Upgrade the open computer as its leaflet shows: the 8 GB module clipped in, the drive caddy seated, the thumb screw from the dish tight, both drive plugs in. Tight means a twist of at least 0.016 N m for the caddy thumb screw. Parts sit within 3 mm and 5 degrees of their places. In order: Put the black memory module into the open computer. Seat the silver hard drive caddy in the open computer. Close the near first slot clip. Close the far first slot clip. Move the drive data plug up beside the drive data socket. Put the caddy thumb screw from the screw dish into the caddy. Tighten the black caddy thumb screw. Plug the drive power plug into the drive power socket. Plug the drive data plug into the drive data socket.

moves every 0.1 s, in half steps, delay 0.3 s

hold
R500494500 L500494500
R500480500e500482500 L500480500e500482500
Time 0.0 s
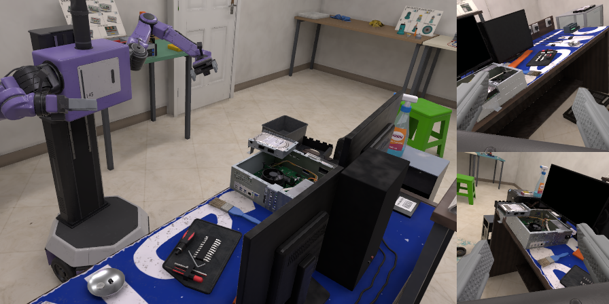C529 R409613508595507530530457415094e282639515 L482626646509507401410542494094e404593731

R500462500e500462500 L500462500e500462500
R500448500e500446500 L500448500e500446500
R500446500e498444501 L500446500e503444500
R500456500e498454501 L500456500e501452502
hold
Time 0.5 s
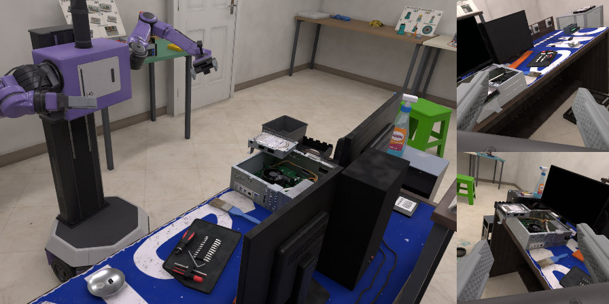C529 R409610508595507530530457415094e282637515 L482623646509507401410542494094e404591731

R500488500
hold
L500498500
hold
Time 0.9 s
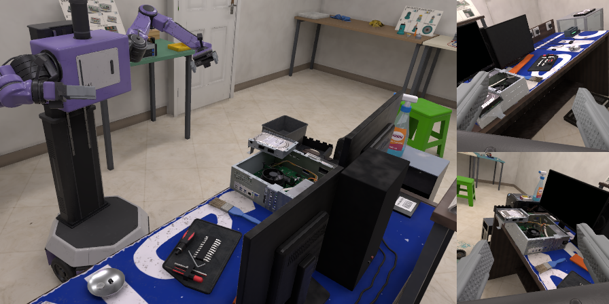C529 R409603508595507530530457415094e282629515 L482616646509507401410542494094e404583731

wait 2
L502498499
L507498496497498503500
L519496489493492504500
L536496480488488508500
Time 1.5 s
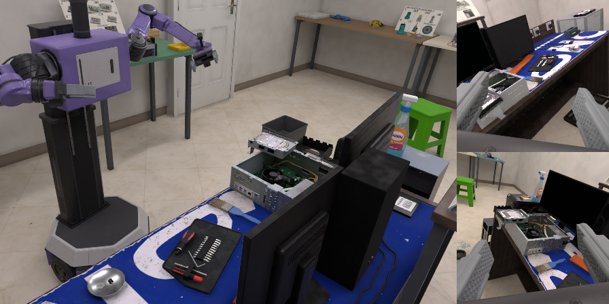C529 R409602508595507530530457415094e282629515 L482616646509507401410542494094e404583731

L553494470484482512500e532536510
L568494460480478517500e545548509
L580496449479474521500e552554508
L587500438478470527500e565560502
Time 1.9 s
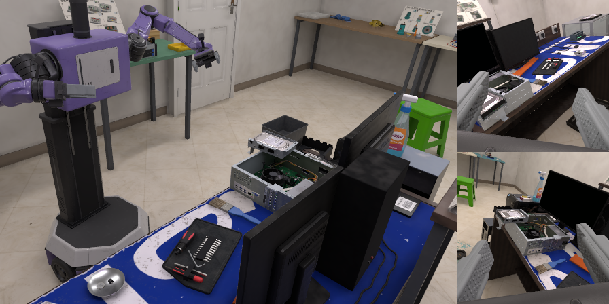C529 R409602508595507530530457415094e282629515 L486615644513503401409540489094e406584731

L594506425479468534500e574562497
L594514414483468541500e589564487
L590524399488470547500e597562478
R500500500 L578534383496474551500e606556467
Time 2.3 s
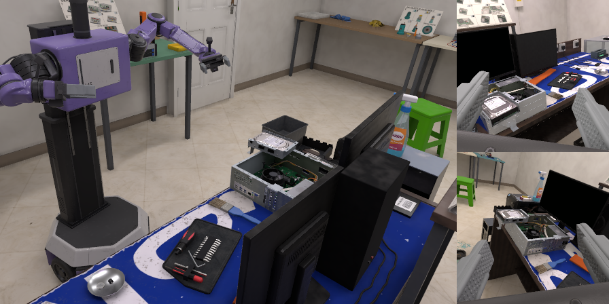C529 R409602508595507530530457415094e282629515 L498615636527494404408526472094e414592732

L561546368504478554500
L541554357513482555500
L517560351524486556500
L491564352533490554500
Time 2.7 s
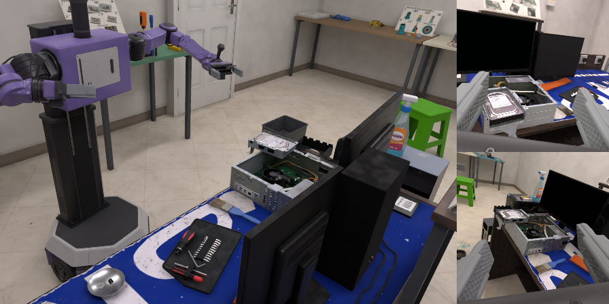C529 R409602508595507530530457415094e282629515 L512618620543497410410500457094e429602729

Re500500500 L467568360542494551500e605494410
L444568374550498546500e594476404
L430564394558500540500e586462400
L421560417563502533500e573452401
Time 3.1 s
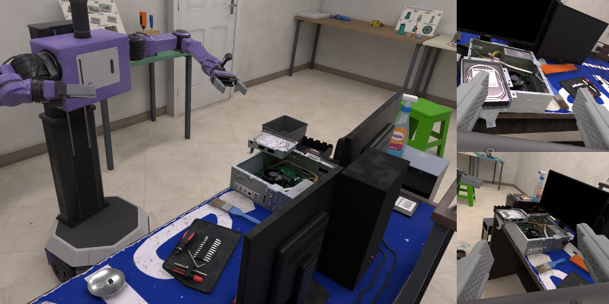C529 R409602508595507530530457415094e282629515 L515628597546521414416480450094e447607719

L415554441563502527500e560448401
L418548463562502523500e547442410
L423540481560500517500
L434530496554498514500
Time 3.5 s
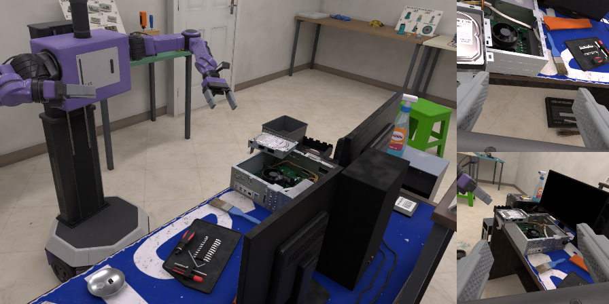C529 R409602508595507530530457415094e282629515 L505638579538555426421478443094e462603703

L443522504548498509500
L454516511541498507500
L465510512532498504500
L477506510523498502500
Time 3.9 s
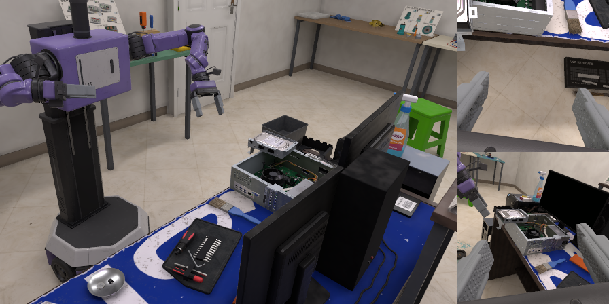C529 R409602508595507530530457415094e282629515 L493645576532579448422490438094e468594690

L487504506
hold
hold
hold
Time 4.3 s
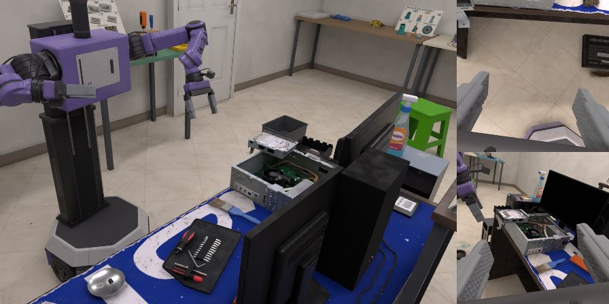C529 R409602508595507530530457415094e282629515 L487646578530588463423499436094e470589682

hold
R501502502496498501500
R505504506487496500500
R512510511474492501500
R518516518457486500500
R526524525442480500500e524466461
